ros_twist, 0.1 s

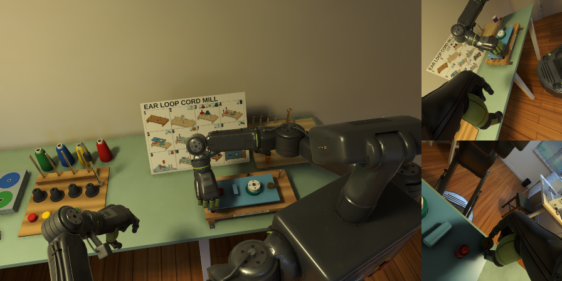R 387 136 860, -1 0 -100, -98 21 1, 13, tips 15 27 124, 15 66 125, 6 43 74, -10 40 66, -21 39 59. L 332 433 995, -1 -1 -100, -40 92 0, 25, tips 15 -19 125, 15 -74 125, 7 -44 74, -10 -41 66, -21 -39 60. Base. Camera -144 405 1770, 63 -32 -71, -48 -88 -3

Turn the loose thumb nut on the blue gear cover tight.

right_twist: {linear: {x: 0.000, y: 0.000, z: 0.000}, angular: {x: 0.00, y: 0.00, z: 0.00}}
right_gripper: {position: 0.011}
right_thumb: {thumb_x: 0.000, thumb_y: 0.000, thumb_z: 0.000}
right_index: {index_x: 0.011, index_y: -0.002, index_z: 0.000}
right_middle: {middle_x: 0.000, middle_y: 0.000, middle_z: 0.000}
right_ring: {ring_x: 0.000, ring_y: 0.000, ring_z: 0.000}
right_little: {little_x: 0.000, little_y: 0.000, little_z: 0.000}
left_twist: {linear: {x: 0.000, y: 0.000, z: 0.000}, angular: {x: 0.00, y: 0.00, z: 0.00}}
left_gripper: {position: 0.025}
left_thumb: {thumb_x: 0.000, thumb_y: 0.000, thumb_z: 0.000}
left_index: {index_x: 0.000, index_y: 0.000, index_z: 0.000}
left_middle: {middle_x: 0.000, middle_y: 0.000, middle_z: 0.000}
left_ring: {ring_x: 0.000, ring_y: 0.000, ring_z: 0.000}
left_little: {little_x: 0.000, little_y: 0.000, little_z: 0.000}
cmd_vel: {linear: {x: 0.000, y: 0.000}, angular: {z: 0.00}}
